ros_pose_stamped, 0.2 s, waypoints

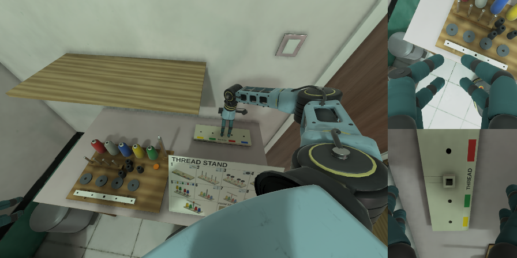R 470 -450 122, -1 0 -100, -79 61 1, 112, tips 19 -76 125, 19 76 125, -19 76 125, -19 -76 125. L 423 370 303, 48 -13 -86, -26 -97 0, 21, tips 19 19 131, 19 -19 131, -19 -19 131, -19 19 131. Base. Head -30 52. Camera 118 -38 738, 53 -31 -79, -50 -87 0
right_pose: {position: {x: 0.4701, y: -0.4502, z: 0.1215}, orientation: {x: 0.443, y: -0.897, z: -0.004, w: 0.002}}
right_gripper: {position: 0.1117}
right_thumb: {thumb_x: 0.0186, thumb_y: -0.0759, thumb_z: 0.1252}
right_index: {index_x: 0.0186, index_y: 0.0755, index_z: 0.1254}
right_middle: {middle_x: -0.0186, middle_y: 0.0755, middle_z: 0.1254}
right_ring: {ring_x: -0.0186, ring_y: -0.0756, ring_z: 0.1255}
left_pose: {position: {x: 0.4232, y: 0.3696, z: 0.3029}, orientation: {x: 0.957, y: -0.128, z: 0.258, w: 0.033}}
left_gripper: {position: 0.0210}
left_thumb: {thumb_x: 0.0186, thumb_y: 0.0186, thumb_z: 0.1314}
left_index: {index_x: 0.0186, index_y: -0.0187, index_z: 0.1313}
left_middle: {middle_x: -0.0186, middle_y: -0.0187, middle_z: 0.1313}
left_ring: {ring_x: -0.0186, ring_y: 0.0186, ring_z: 0.1313}
base: {forward: 0.0000, left: 0.0000, turn_left: 0.000}
head: {pan: -0.525, tilt: 0.907}

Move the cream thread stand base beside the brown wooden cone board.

right_pose: {position: {x: 0.4746, y: -0.4535, z: 0.0625}, orientation: {x: 0.442, y: -0.897, z: -0.001, w: 0.001}}
right_thumb: {thumb_x: 0.0186, thumb_y: -0.0761, thumb_z: 0.1254}
right_index: {index_x: 0.0186, index_y: 0.0757, index_z: 0.1254}
right_middle: {middle_x: -0.0186, middle_y: 0.0757, middle_z: 0.1254}
right_ring: {ring_x: -0.0186, ring_y: -0.0758, ring_z: 0.1254}
left_pose: {position: {x: 0.4233, y: 0.3699, z: 0.3027}, orientation: {x: 0.957, y: -0.128, z: 0.258, w: 0.034}}
left_gripper: {position: 0.0215}
left_thumb: {thumb_x: 0.0186, thumb_y: 0.0188, thumb_z: 0.1315}
left_index: {index_x: 0.0186, index_y: -0.0189, index_z: 0.1315}
left_middle: {middle_x: -0.0186, middle_y: -0.0189, middle_z: 0.1315}
left_ring: {ring_x: -0.0186, ring_y: 0.0189, ring_z: 0.1315}
base: {forward: 0.0001, left: 0.0000, turn_left: 0.000}
